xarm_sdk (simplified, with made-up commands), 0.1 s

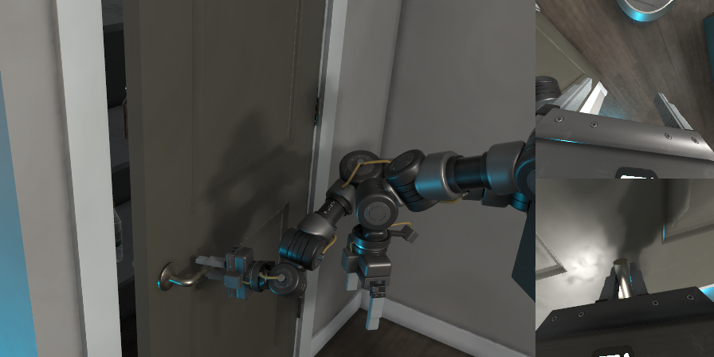R 794 -355 902, 84 -54 -10, -7 8 -99, 19. L 525 -52 1001, 0 0 -100, 0 100 0, 110. Camera 909 836 1685, -19 -89 -42, -98 18 5
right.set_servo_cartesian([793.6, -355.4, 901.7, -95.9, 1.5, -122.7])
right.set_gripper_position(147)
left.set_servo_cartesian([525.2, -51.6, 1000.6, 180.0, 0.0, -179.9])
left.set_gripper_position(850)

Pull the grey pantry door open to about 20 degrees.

right.set_servo_cartesian([766.7, -336.1, 898.4, -96.2, 0.7, -119.7])
right.set_gripper_position(3)
left.set_servo_cartesian([525.3, -51.7, 1000.7, 180.0, 0.0, -180.0])
